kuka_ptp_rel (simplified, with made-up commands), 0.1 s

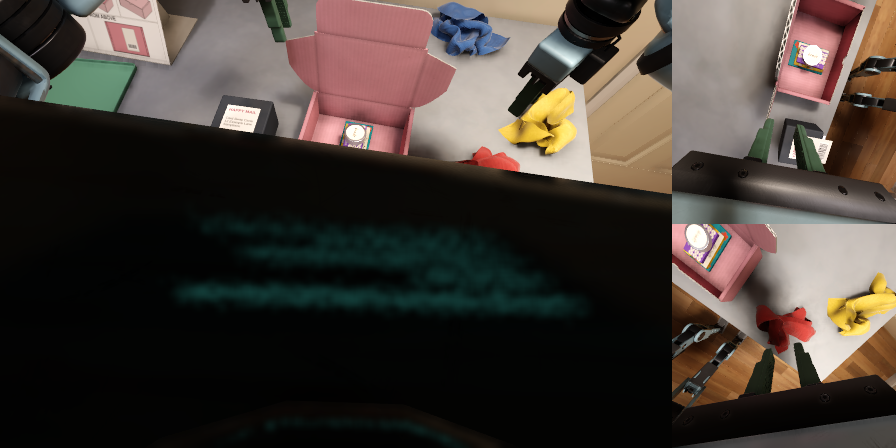R joints 84 41 -66 101 75 -103 4, 486 -223 238, 7 -2 -100, 78 -63 7, 28. L joints 92 28 -72 67 84 -94 -53, 585 195 235, -1 -15 -99, -100 1 1, 29. Torso joints 500. Base. Head 10 69. Camera 92 10 599, 36 6 -93, 17 -98 0

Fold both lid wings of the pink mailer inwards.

R: PTP_REL {A1 0.02, A2 -4.39, A3 -1.14, A4 -2.69, A5 -1.66, A6 0.67, A7 -0.01}
L: PTP_REL {A1 0.28, A2 -0.96, A3 0.01, A4 -2.02, A5 -0.17, A6 0.04, A7 -1.04}
